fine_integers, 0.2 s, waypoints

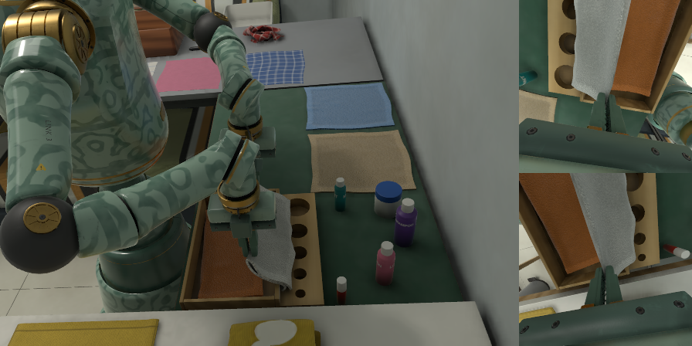R 308 -368 893, 1 1 -100, 99 -15 1, 4. L 332 -170 892, -1 0 -100, -99 16 1, 4. Base. Camera 332 -951 1537, 2 78 -63, 99 -10 -10
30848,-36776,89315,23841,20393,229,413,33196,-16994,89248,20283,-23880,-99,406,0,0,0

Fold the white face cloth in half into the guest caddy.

29555,-36568,88468,23833,20414,214,117,31861,-16788,88421,20276,-23886,-124,113,-12,1,-1
